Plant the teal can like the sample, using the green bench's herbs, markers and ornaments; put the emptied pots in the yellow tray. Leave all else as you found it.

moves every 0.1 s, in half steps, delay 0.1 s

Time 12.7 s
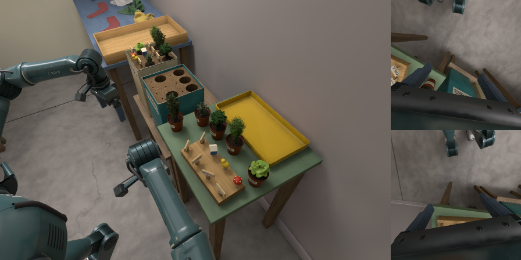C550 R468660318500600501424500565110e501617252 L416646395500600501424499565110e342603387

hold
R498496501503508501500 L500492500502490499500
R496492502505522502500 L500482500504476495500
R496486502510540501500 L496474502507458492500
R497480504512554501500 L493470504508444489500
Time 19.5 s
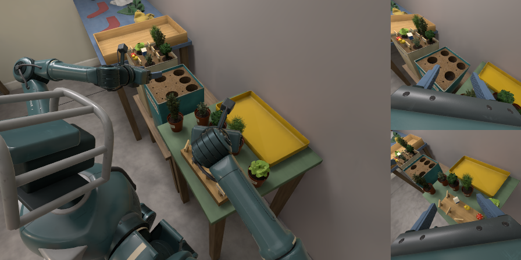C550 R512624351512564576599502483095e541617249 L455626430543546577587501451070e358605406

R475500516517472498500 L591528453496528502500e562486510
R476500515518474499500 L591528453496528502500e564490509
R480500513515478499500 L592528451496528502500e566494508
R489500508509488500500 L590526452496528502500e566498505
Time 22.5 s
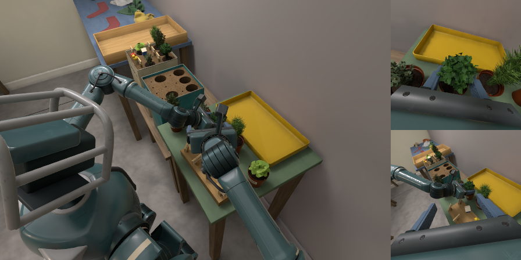C550 R505624355491550586600500510095e542623246 L519672406574554539547500412058e412619411

hold
L500500500500500500497
hold
L500498500500500500497
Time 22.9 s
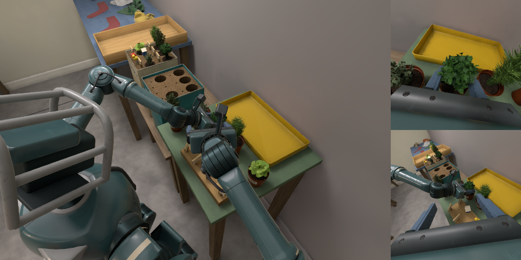C550 R505624355491550586600500510095e542623246 L519673406575554539546499411052e412620411

hold
L500500500500500500497
hold
L500500500500500500497
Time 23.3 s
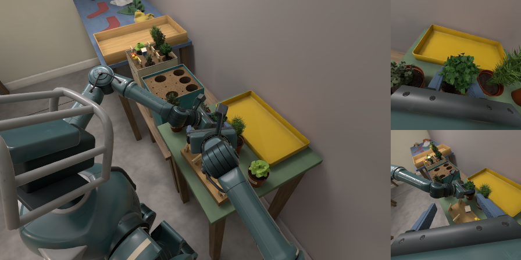C550 R505624355491550586600500510095e542623246 L519672406575554538546499411047e412620411

hold
L500500500500500500497
hold
L500500500500500500497
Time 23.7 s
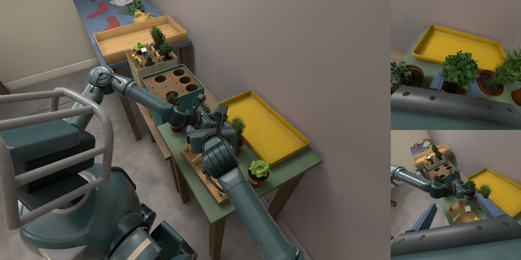C550 R505624355491550586600500510095e542623246 L519672406575554538546499411042e412620411

hold
L500500500500500500497
hold
L500500500500500500497
L500496500
L500476500500500500497
L500448500
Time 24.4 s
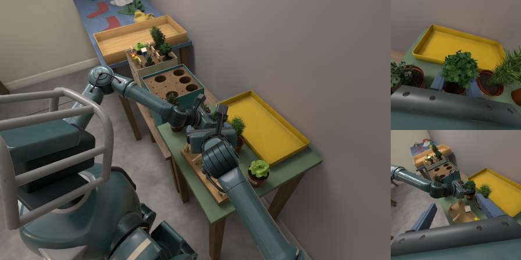C550 R505624355491550586600500510095e542623246 L519672406575554538546499411040e412620411

L500422500e488452486
L499406498e483444482
L493404492500510500500e470452487
L484414488500520500500e454464495
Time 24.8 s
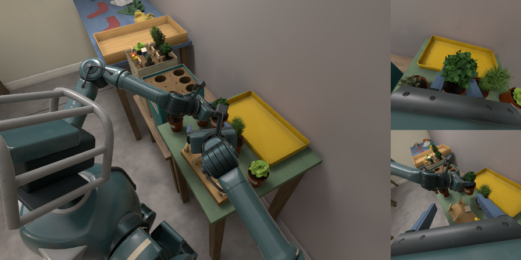C550 R505624355491550586600500510095e542623246 L519654405575554538545499411040e409610409

L477436483502528499500e447478503
R498500501 L473460476502534499500e447492511
R493510513 L472472474500536500500
R484522529 L471480475500536500500
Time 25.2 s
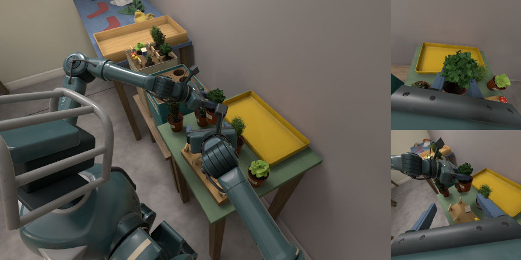C550 R505624356492550586600500510095e542623246 L514642401582554520524500403040e398605409

R476532545 L471486475502536499497
R472538554 L471488475502536499500
R469540556499500498500e505480563 L469488476500536500500
R469538556 L469486476500536500500
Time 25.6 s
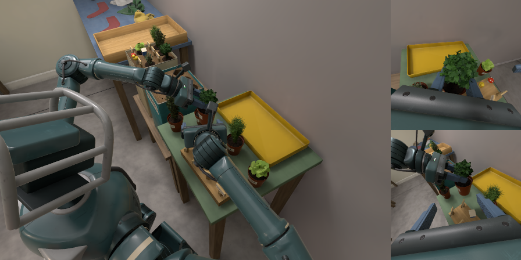C550 R499631366491550586599500510095e544621256 L507638395584554497497500400040e388609413

R476530545 L468488474502536499500
R484522529 L468488474502536499497
R491510514 L469488476500534500500
L473490480500530500500
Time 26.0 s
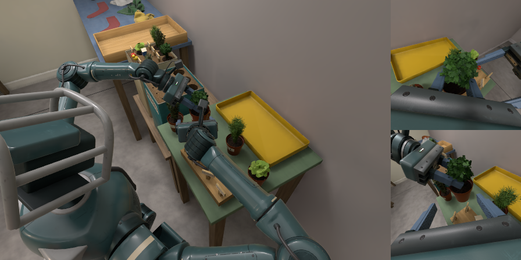C550 R495637375491550586599500510095e544618268 L500636390580554475470500405040e382618417

R500500500 L484494488502518499500
hold
R500500500 L499500498
hold
hold
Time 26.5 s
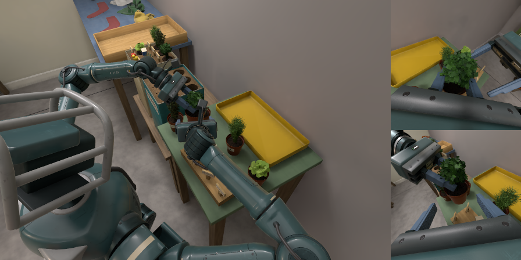C550 R494637375491550586599500510095e544618269 L497635387577554466459500409040e381622418

R502506517500500500487
R504512532
R502520542
R500522546501500502500
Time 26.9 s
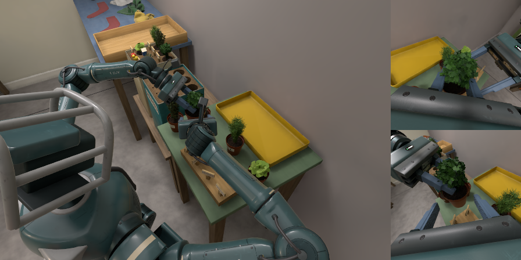C550 R495639380491550586599500510082e544618272 L497635387577554466459501409040e381622418

R497522545
R497522540e495500537
R497520536
R496516530
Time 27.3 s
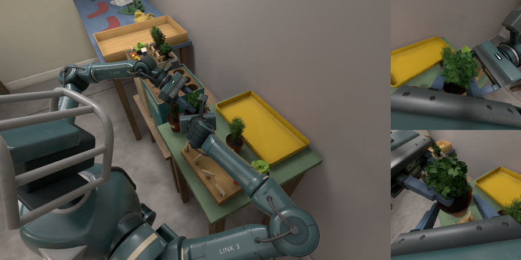C550 R495645390491550586599500510082e544620281 L497634387577554466459501409040e381621418

R498512517
hold
R500498500
hold
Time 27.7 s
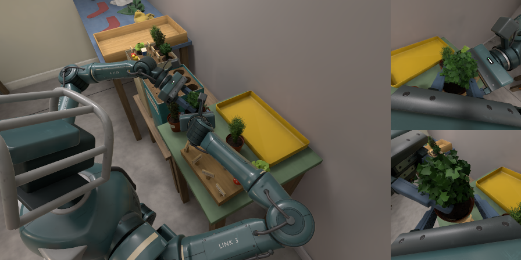C550 R494646393491550586599500510082e543620285 L497635387577554466459501409040e381621418

hold
R500500500
R500500500500500500481
hold
hold
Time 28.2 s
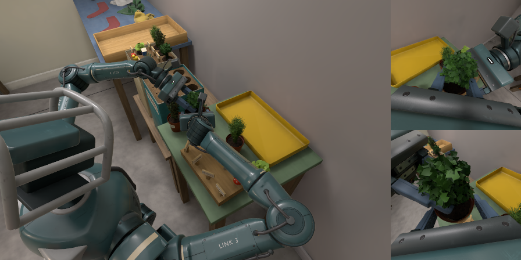C550 R494646393491550586599500510076e543620285 L497635387577554466459501409040e381621418

hold
L500500500500500500497
hold
hold
R500500500500500500495
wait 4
R500500500500500500504
hold
R500502500
R500506500
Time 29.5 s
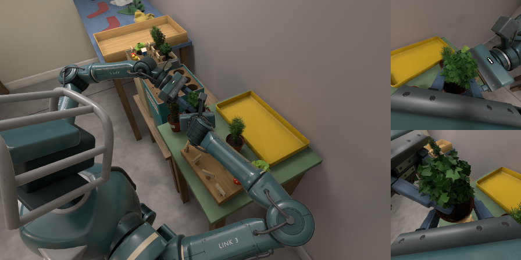C550 R494646393491550586599500510067e543620285 L497635387577554466459501409040e381622418

R500510500
R500514500
R500512500
R500510500
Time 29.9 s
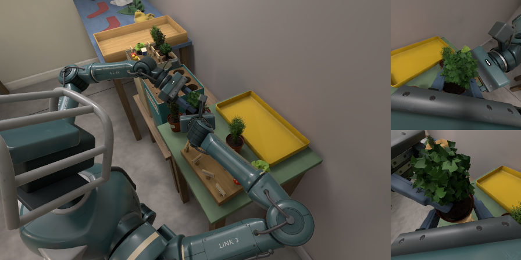C550 R494649393491550586599500510067e544622285 L497635387577554466459501409040e381622418

R499508498
hold
hold
hold
R501512502 L500484500
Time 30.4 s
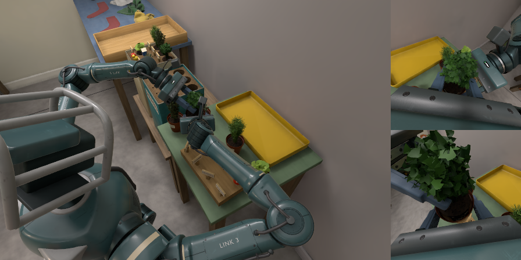C550 R494650393491550586599500510067e544623285 L497635387577554466459501409040e381622418

R501526502 L500470500
R500534500 L500466500
R502530499 L500466500
R500518500 L499466498
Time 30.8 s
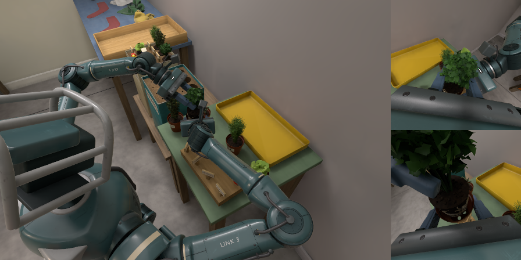C550 R494655393491550586599500510067e544626286 L497630387577554466459501409040e382620417

R500504500 L500472500
L500482500
hold
L500498500
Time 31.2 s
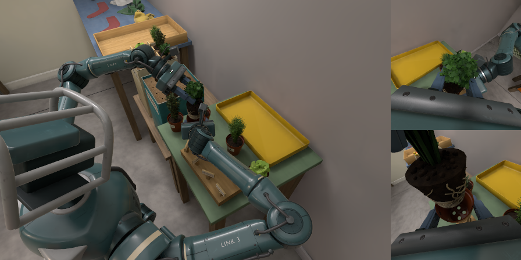C550 R494657393491550586599500510067e545627286 L497624387577554466459501409040e383618417

hold
hold
L498492522
L493484547
L492480570499496498500e496502500
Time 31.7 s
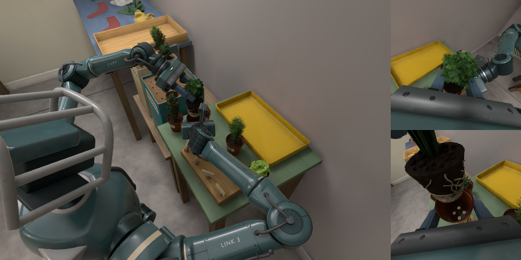C550 R494657393491550586599500510067e545627286 L496623391577554466459501409040e383618417

R500496500 L492480586499492498500e493500499
R500474500e497478495 L491490593500482500500
R500448500e491462496 L492506591500472500500
R499424498e489454492 L493514579499466498500
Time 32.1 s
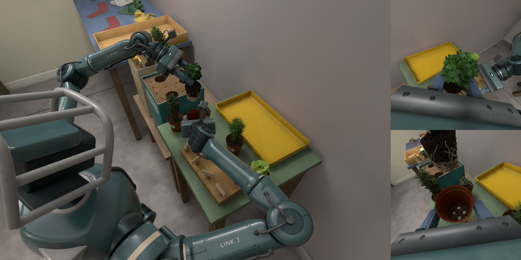C550 R495653393491550586599500510067e544625286 L495620410580554474469500405040e382618417

R500406500e486450491 L494520569499464498500
R515402503 L495522562500466500500
R537410510500502500500 L495524562500466500500
R569442518500506500500 L495524562499466498500
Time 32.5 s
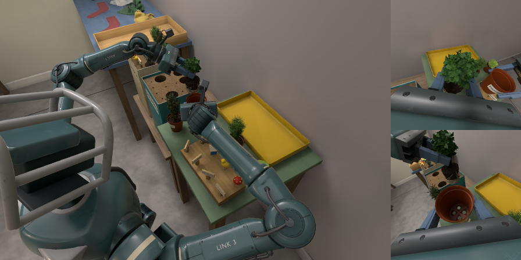C550 R497633393491550586599500510067e542615284 L494624425585553496495500400040e377618416

R594476522499510498500 L492526561499464498500
R605496525499510498500 L494524560500464500500
R609500525500510500500e506512494 L494524560500466500500
R606502524500510500500 L493524558499466498500
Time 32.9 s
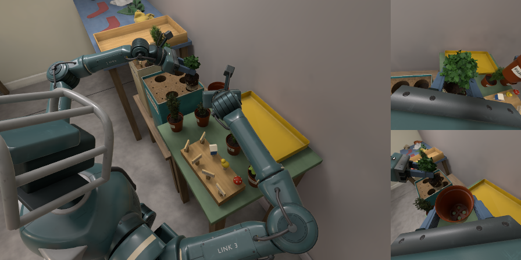C550 R518628398497551586600500504067e542616282 L493630439583552519522500402040e374617416

R605502525499512498500 L491524559499466498500
R606504524499512498500 L492524561499466498500
R606504524500510500500 L490524562499464498500
R607502526500510500500 L489524560500464500500
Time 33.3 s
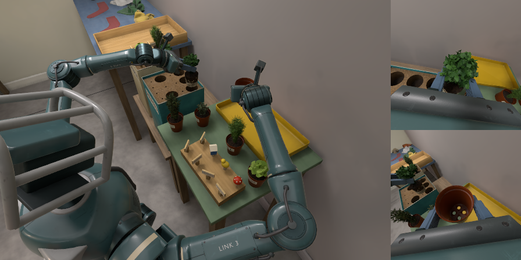C550 R542629403504552585600499495067e543619283 L491636453576551539547498412040e376615415

R605502525499510498500 L490526558500466500500
R605504525499512498500 L489532560497466499500e527496499
R602508525499510498500 L490536553499468498500
R589528522499508498500 L492538536500478500500
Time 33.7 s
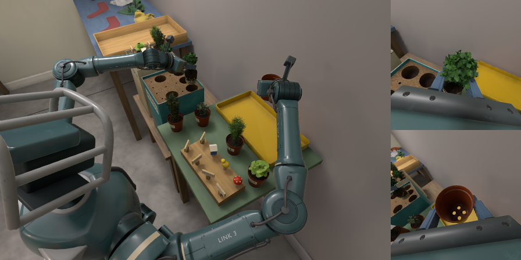C550 R565630408511553584599499488067e542622291 L490642466564551557568498427040e381614415

R570552517500508500500 L495542516500488500500
R540572510 L498526505
R518582504
R504586500
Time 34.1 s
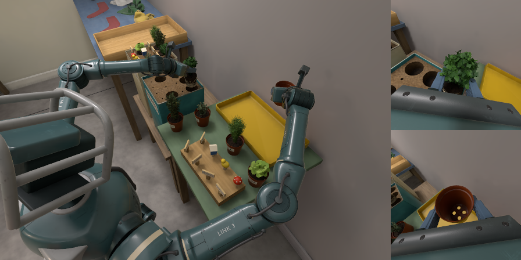C550 R578643411514554583599499484067e541629298 L489649470559551563574498433040e384617416

R500588500500502500500
R500588500
R500584500e505532493
R502574499e503524496
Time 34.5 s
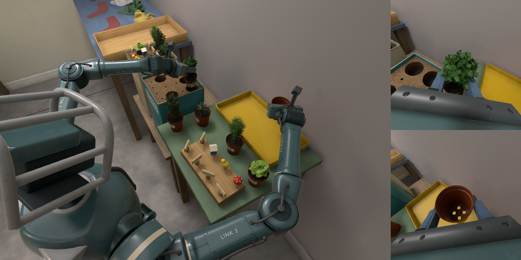C550 R578663411515554583599499483067e543638296 L489649470559551563574498433040e384617416

R500554500e502522499
R500530500
R500508500
hold
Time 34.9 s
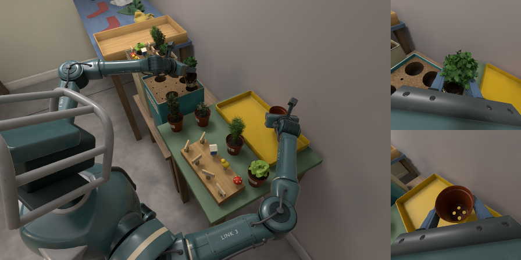C550 R579673411515554583599498483067e544642295 L489649470559551563574498432040e384616416

hold
hold
hold
R497498499
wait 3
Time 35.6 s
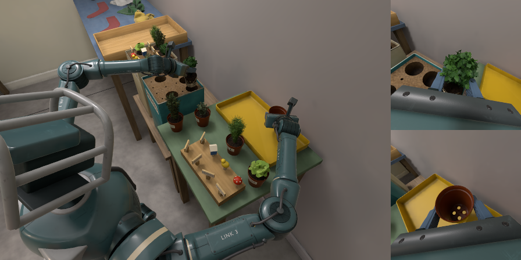C550 R578672411515554583599499483067e544642295 L489649470559551563574498432040e384616416

R500514500 L501510497
R503526501 L503518496
R503530501 L502524499
R500526500 L499526498
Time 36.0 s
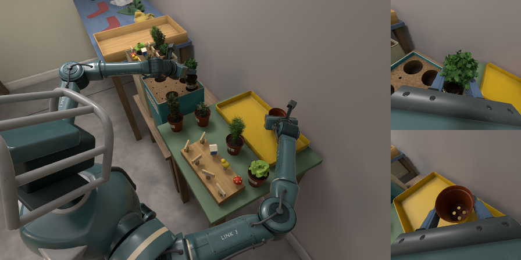C550 R579676411515554583599498483067e544644295 L489652469559551563574498432040e384617416

R500524500 L497536499
R500522500 L500546500
R500522500 L500548500
R500522500 L500540500e504512503
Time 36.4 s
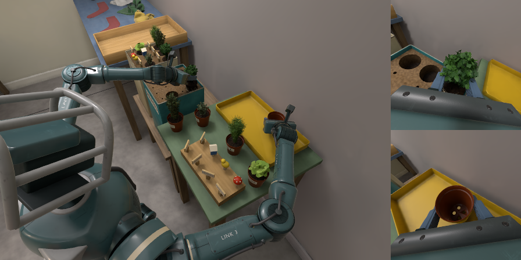C550 R578682411515554583599498483067e543647295 L489661469559551563574498432040e384621418

R500512500 L500522500
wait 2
L499498498500500500497
hold
R500500500500500500515 L500500500500500500516
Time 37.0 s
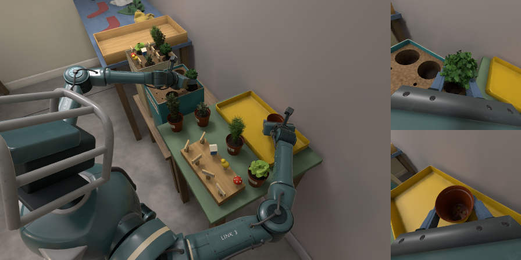C550 R578684411515554583599498483067e543648296 L489665469559551563574498432040e385623418

hold
hold
hold
hold
